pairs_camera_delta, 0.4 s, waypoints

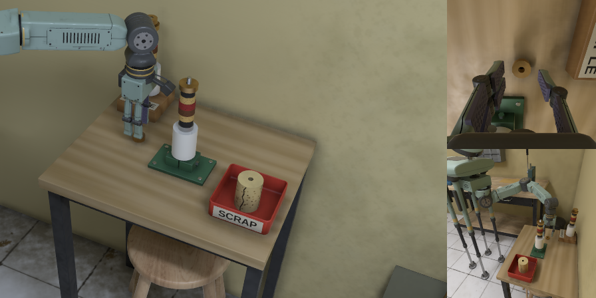R -204 -62 1405, -11 76 64, 34 -58 74, 48. Camera 920, 10 -76 -64

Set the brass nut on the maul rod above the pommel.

position x=+0 y=+3 z=+2 rotation rx=+0.1 ry=+0.2 rz=+0.0
